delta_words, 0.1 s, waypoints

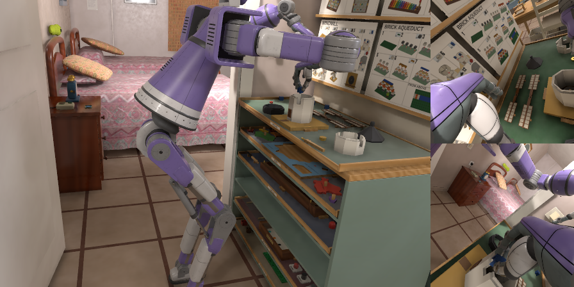R 356 253 1382, 3 97 25, -54 -20 82, 11, tips 15 34 124, 23 60 125, 6 60 125, -10 42 56. L 407 149 1641, 0 100 1, -88 0 47, 96, tips 15 11 124, 23 -105 125, 7 -105 125, -10 -40 66. Base. Camera 1235, 2 35 94, 100 -5 0

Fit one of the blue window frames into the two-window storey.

R left 8 up 3 away 38 tipnear 7 ccw 12 tipright 1 close 11t501511497i499494498m500495498r500500501 L left 1 down 1 tipaway 0 close 1t500499501i500499499m500501500r500499499 B500500500
